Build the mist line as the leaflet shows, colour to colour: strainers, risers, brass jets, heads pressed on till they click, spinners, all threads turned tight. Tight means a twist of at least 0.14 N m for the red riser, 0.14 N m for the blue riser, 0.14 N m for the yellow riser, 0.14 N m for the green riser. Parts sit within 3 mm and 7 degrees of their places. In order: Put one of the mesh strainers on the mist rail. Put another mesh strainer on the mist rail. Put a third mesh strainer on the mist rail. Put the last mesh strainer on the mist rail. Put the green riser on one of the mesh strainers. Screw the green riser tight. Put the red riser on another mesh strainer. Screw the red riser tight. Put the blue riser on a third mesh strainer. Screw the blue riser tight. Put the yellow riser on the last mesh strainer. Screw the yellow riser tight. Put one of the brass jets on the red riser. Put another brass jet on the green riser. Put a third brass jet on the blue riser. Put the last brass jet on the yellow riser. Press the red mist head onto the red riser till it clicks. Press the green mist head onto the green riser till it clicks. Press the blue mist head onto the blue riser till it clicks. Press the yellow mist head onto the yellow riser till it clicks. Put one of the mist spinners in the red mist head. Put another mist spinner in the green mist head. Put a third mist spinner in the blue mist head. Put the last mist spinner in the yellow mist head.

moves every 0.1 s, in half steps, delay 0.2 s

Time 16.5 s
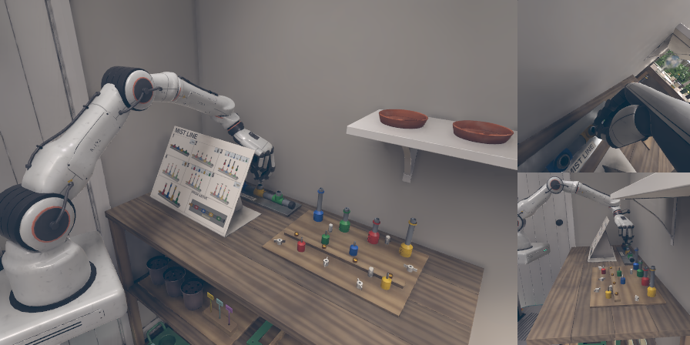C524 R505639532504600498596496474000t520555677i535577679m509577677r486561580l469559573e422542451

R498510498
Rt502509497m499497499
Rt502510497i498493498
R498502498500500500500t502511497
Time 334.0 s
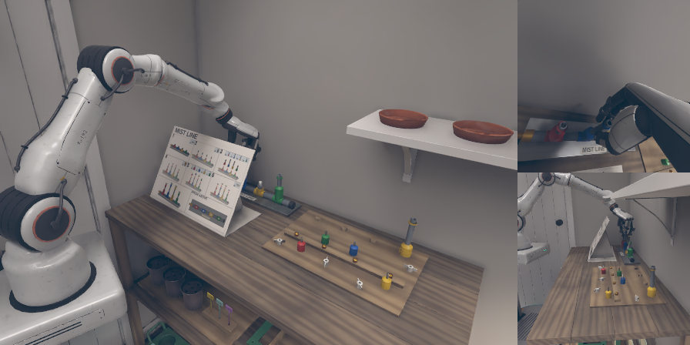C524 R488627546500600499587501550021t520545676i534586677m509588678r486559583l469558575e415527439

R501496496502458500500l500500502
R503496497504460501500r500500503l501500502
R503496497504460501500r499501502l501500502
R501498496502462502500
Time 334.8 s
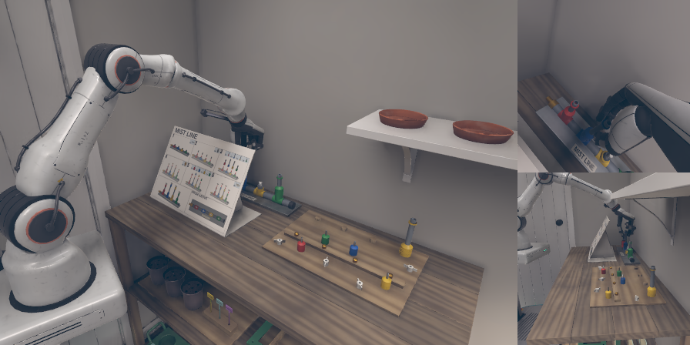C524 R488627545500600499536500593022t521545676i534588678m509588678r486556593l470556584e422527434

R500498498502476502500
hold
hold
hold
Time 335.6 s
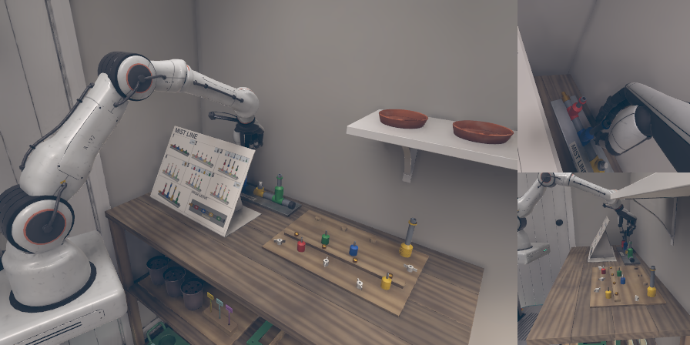C524 R488627545500600500510500600019t521546676i534586678m509586678r486557594l469556584e427531436

R500496498500504500500i500496500m500496500
R501498496500504500500t500503500i500496500m500495500
R499498496500504500500t500503500i500496500m500495500
R498498498500506500500t500498500i500496500m500495500
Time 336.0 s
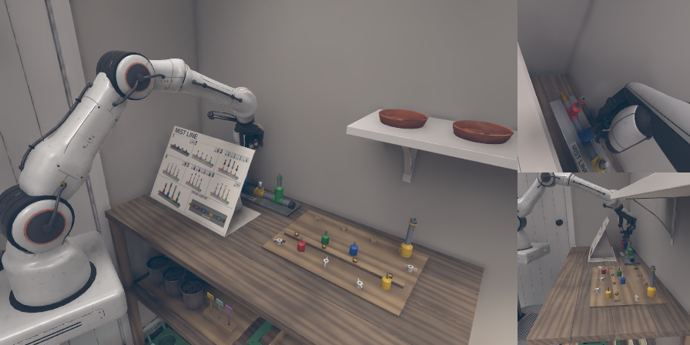C524 R489627545499600500513501599011t522549676i534581678m509581678r486557594l469556584e427530435

Rt500501499i499499499m500499499
R499498496500504500500t501508498i499498499m500498498r500501497l501500497
R499498496500504500500t501513497i499496498m499495497r500500496l501501496
R499498496500508498500t501508498m499496498r500500496
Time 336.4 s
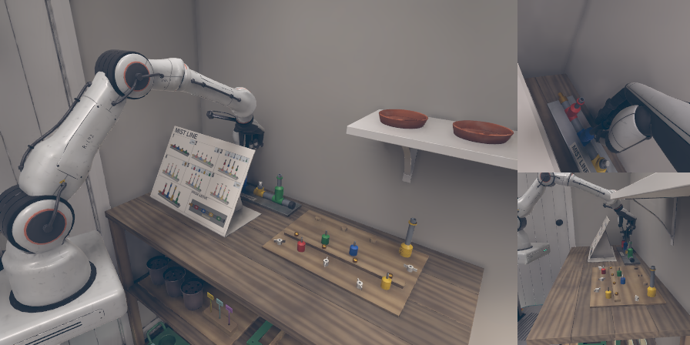C524 R488627545499600499517501599008t521549676i533579678m509579678r486557594l470556584e426530435

R498498498500522498500t501507498i499495498m499494498r500500496l501501496
R498498498500536500500t501508498m500495498r500500496
R498498498500542500500t501509498i499494499m500494498r499500496l500501497
R498500498500542498500t502511497i499494498m500494497r499501496l500501497
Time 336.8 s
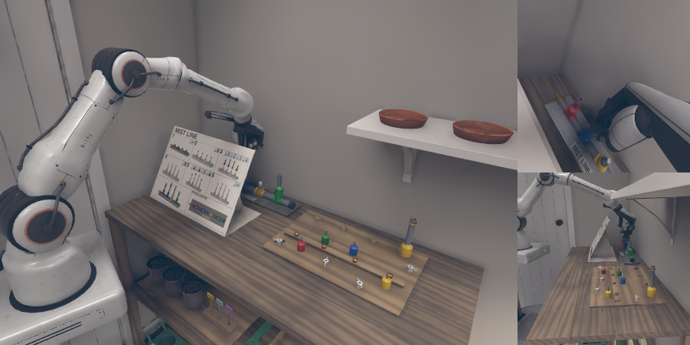C524 R488627545500600500529500596006t521552676i534579677m508578678r486557588l470557579e423528434

R498500498500538498500t502512496m500493497r500501496l500501497
R498500498500536500500i498494498r500501496l500501497
R498500498498538500500r500501497l500501497
R498500498498540498500r499502498
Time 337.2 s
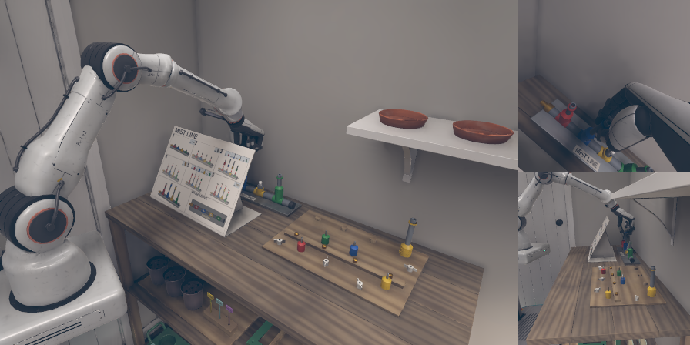C524 R488627545499600501556500583005t520552676i534578677m509578678r486558583l470558575e419526434

R498500498498544498500
R498500498498548500500r499502499
R498500500498560500500
R498500500498572498500
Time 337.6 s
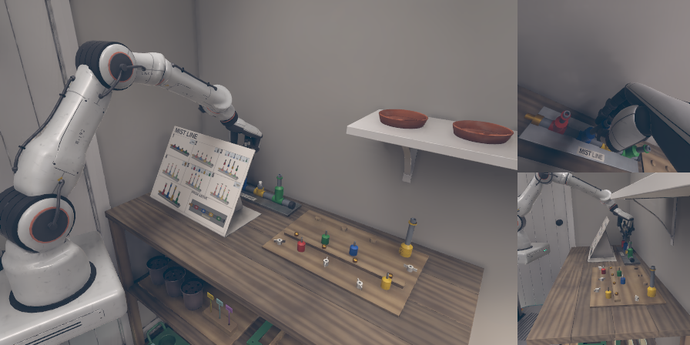C524 R488627545499600501579500561005t520552676i533578678m509578678r486559580l469559573e416526437

R500500500498580498500
R500500500498582500500
R500500500496578499500
R500500500496568499500
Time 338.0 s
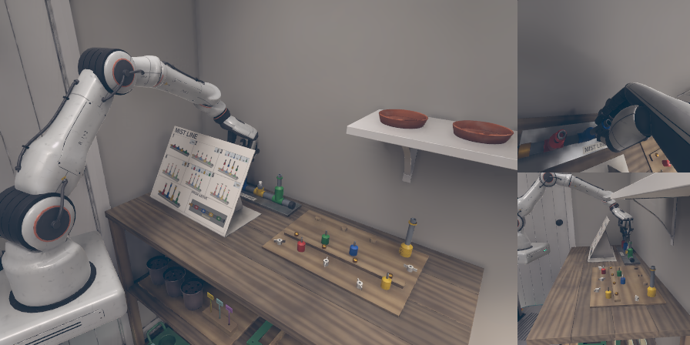C524 R488627546500600501598500519005t520552676i533578678m509578678r485560580l469559572e414531444

R500500498498542500500t504513496m499494497r500501499
R500500498498516500500
hold
hold
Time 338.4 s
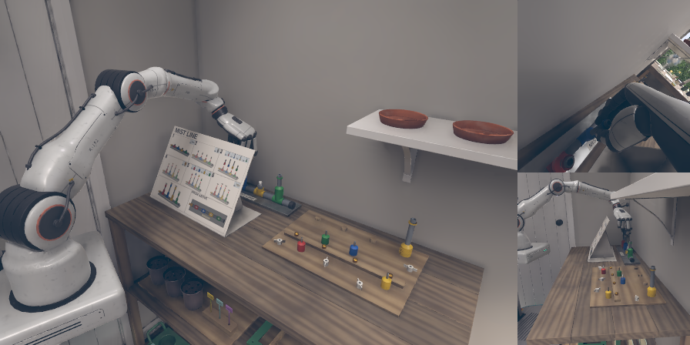C524 R488627546501600501595500470005t520551676i533577678m509577677r485561580l469559572e415544456

R500500498500498500500t504511497i499496498m500495498
R500498498500492500500t502505499i500498499m500498499
R500498498500470502500t500499500i500501500m500501500
R501498496500446502500t500499500m500501500
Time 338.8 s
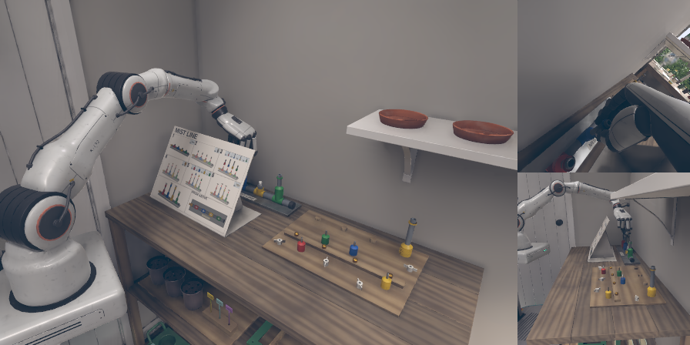C524 R488627546501600500596499471005t520551676i533578678m508577677r486561580l469559572e415544456

R501498496502430500500t500498500i500502500m500502500
R499498496502422500500t499498500i500502500m500503500
R499496496502422500500t500496500i500505500m500506500r500500501l500500501
R499496496504428501500t500495500i500507500m500508500r500499502l500499502
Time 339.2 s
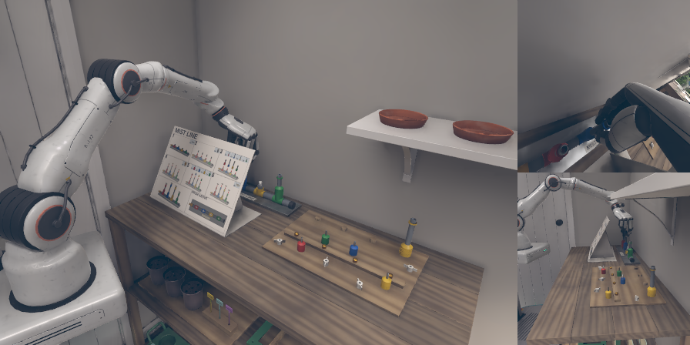C524 R488627546500600499599500514010t520549676i533580678m508579677r486561580l469559572e414532444

R499496494504436501500t501497500r500497508l501497507
R501496494504444501500t501500500r500498506l501498504
R501494496504454501500i500502501m501501501l501498507
R503496497504460501500r500498505l501499506
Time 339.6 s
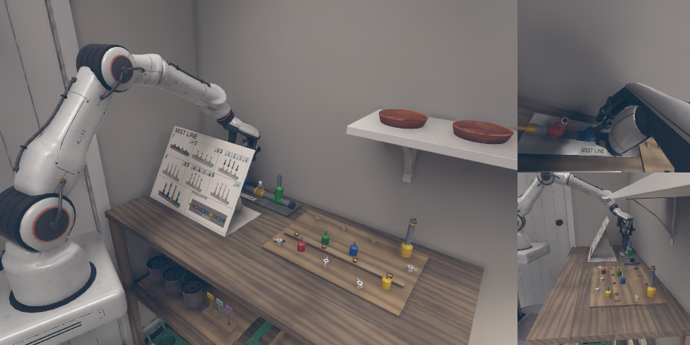C524 R488627545500600499579501562022t521544676i533587678m508587677r486558585l469557577e416526436

R501498496502462500500
R501498496502464500500r500499504
R501498496502464502500r500500503l501500501
R501498496502464502500r500501502
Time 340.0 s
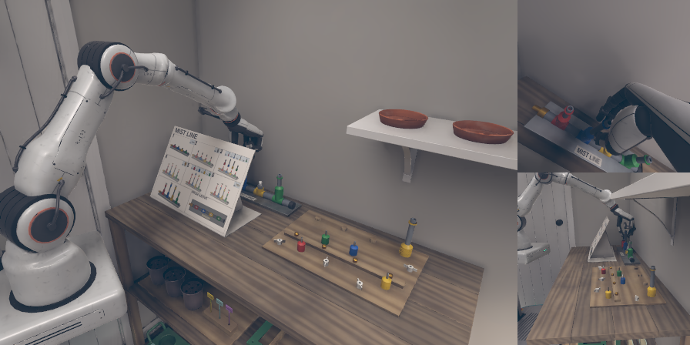C524 R488627545501600499556500583022t521545676i533588679m509588678r486556591l470555584e419526434

R500498498502462502500
R500496498502460502500
R500496498502456502500
R500498498502454502500
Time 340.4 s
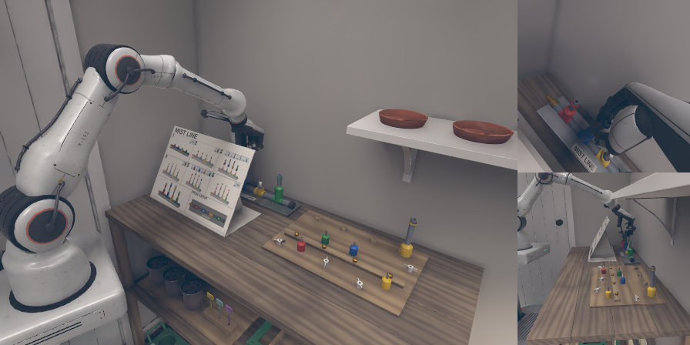C524 R488627545500600499535500594022t521545676i533588679m509588678r486557593l470555584e423527434

R500498498502466502500
hold
hold
hold
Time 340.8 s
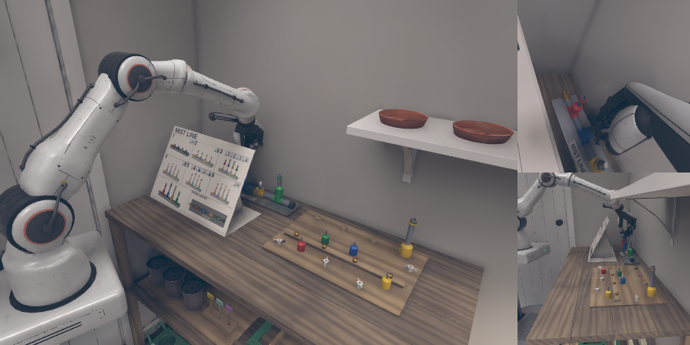C524 R489627545500600500505500600022t521545676i533588679m509588678r486557593l470555584e428532436

hold
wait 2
R498498498500502500500t500502501i500495500m500495500
R498498498500504500500t500503501i500493500m500494500
R499496496500504500500t500504500i500493499m500494499
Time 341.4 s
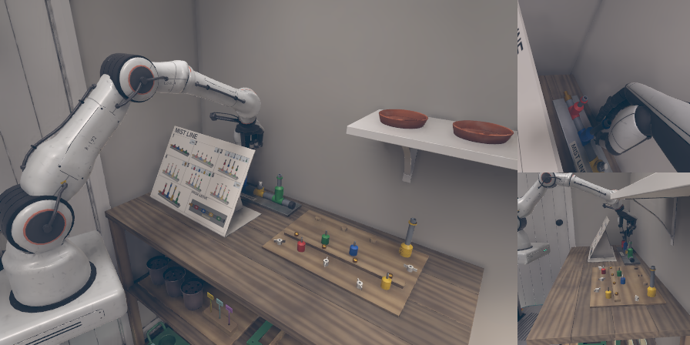C524 R488627545499600500505500600022t521545676i533588679m509588678r486557593l470555584e428532436

R499496496500504500500t500506500i500493500m500494500
R500498498500504498500t500505500i500494500m500495500
R500498498500504498500t500505500i500500499m499500500
R499500496500506500500t501507498i499496498m499497498
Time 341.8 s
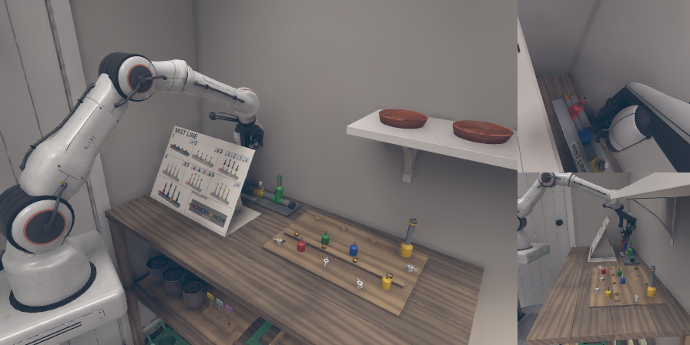C524 R488627545499600500508500600009t521550677i534580679m509580679r486557593l470555584e428531436

Rt502520493i498490496m499491495r500501497l500501497
R500498498500504500500t503523491i497486495m499488494r500500496l501500496
R500496498500504500500r500500496l501501496
R500496498500504500500t502524491i497486495m500488495r500500496l501501496
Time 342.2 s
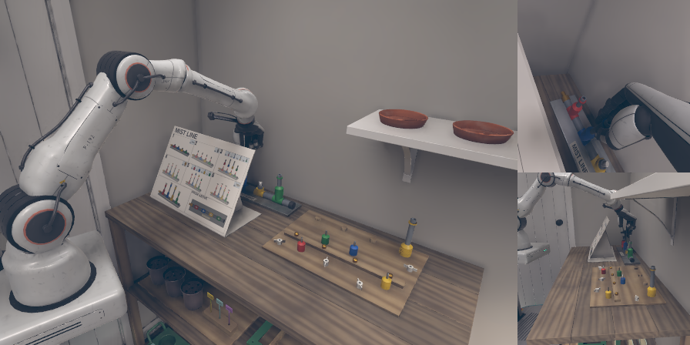C524 R488627545500600500511500599005t521553677i534579678m508579678r486557592l470556584e427531435

R500496498500508498500t503528489i497484494m500488494r500500496
R498496500500522498500t502524491i497486495m500490496r500501496l500501497
R498496498500536500500r500501496l500501497
R498496498500542500500t504528488i496486494m499488494r500501496l500501497
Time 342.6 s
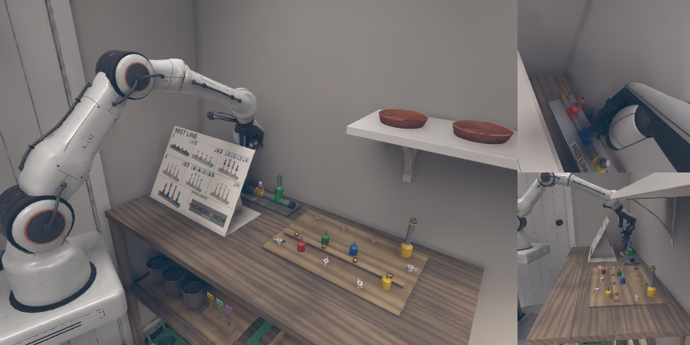C524 R489627545500600500518500598003t521553676i535577678m509577677r486557586l470557578e425529435

R498498500500540498500t505531487i495484494m499486493r499501496l500501497
R498498498500538498500t506533486i495483493m499485492l500501497
R500496498498536500500i496484493r499502498
R500498498498536500500i496483493
